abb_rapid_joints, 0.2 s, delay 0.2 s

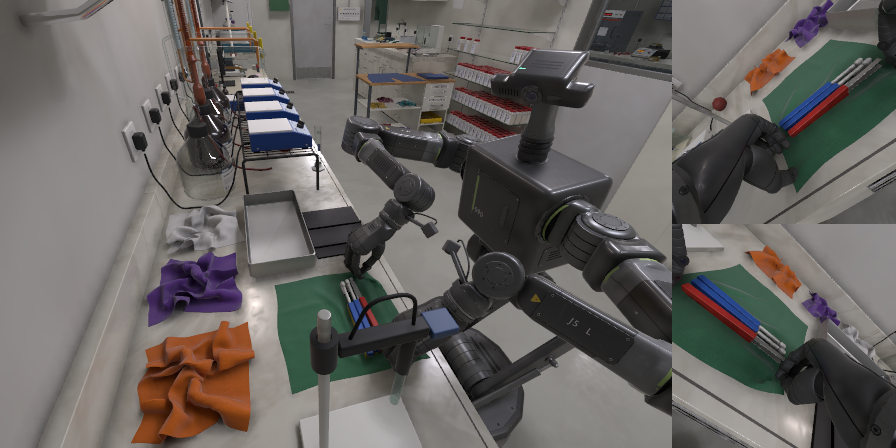R joints 108 15 -94 114 -121 89 -84, 453 40 14, 5 0 -100, 100 7 5, 0, tips 14 53 118, 21 56 124, 4 54 122, -12 54 122, -28 56 109. L joints 98 73 -81 131 64 -74 58, 446 263 20, 4 0 -100, -100 7 -4, 30, tips 15 -24 125, 21 -68 126, 4 -68 125, -13 -69 122, -28 -71 109. Torso joints 207. Base. Camera 675 561 547, -23 -79 -57, -96 26 2
T_ROB_R: MoveAbsJ [107.9,14.6,-93.7,113.8,-120.8,88.7,-83.5], vmax, fine, tool0;
T_ROB_R: g_MoveTo 0.0;
T_ROB_R: Set_thumb [14.4,53.0,118.1];
T_ROB_R: Set_index [20.9,55.8,124.4];
T_ROB_R: Set_middle [4.1,53.5,122.5];
T_ROB_R: Set_ring [-12.2,53.7,121.6];
T_ROB_R: Set_little [-27.5,55.7,109.3];
T_ROB_L: MoveAbsJ [97.9,73.0,-81.4,131.5,63.6,-74.3,57.6], vmax, fine, tool0;
T_ROB_L: g_MoveTo 29.6;
T_ROB_L: Set_thumb [15.0,-23.6,124.5];
T_ROB_L: Set_index [21.2,-68.1,125.7];
T_ROB_L: Set_middle [3.6,-68.2,125.2];
T_ROB_L: Set_ring [-12.5,-68.6,121.9];
T_ROB_L: Set_little [-27.9,-71.2,109.3];
Set_torso [206.8];
Set_base [0.0,0.0,0.0];

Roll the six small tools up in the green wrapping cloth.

T_ROB_R: MoveAbsJ [107.8,14.6,-93.8,113.6,-120.8,88.6,-83.6], vmax, fine, tool0;
T_ROB_R: Set_thumb [15.3,43.7,124.2];
T_ROB_R: Set_index [20.7,51.8,125.2];
T_ROB_R: Set_middle [4.0,50.9,125.4];
T_ROB_R: Set_ring [-12.2,48.0,121.6];
T_ROB_R: Set_little [-27.6,49.9,109.3];
T_ROB_L: MoveAbsJ [97.6,73.9,-81.2,132.8,63.0,-74.2,58.8], vmax, fine, tool0;
T_ROB_L: g_MoveTo 40.2;
T_ROB_L: Set_thumb [15.0,-18.9,124.7];
T_ROB_L: Set_index [21.2,-74.6,125.7];
T_ROB_L: Set_middle [3.6,-74.1,125.3];
T_ROB_L: Set_ring [-12.5,-75.2,121.9];
T_ROB_L: Set_little [-27.9,-76.8,109.3];
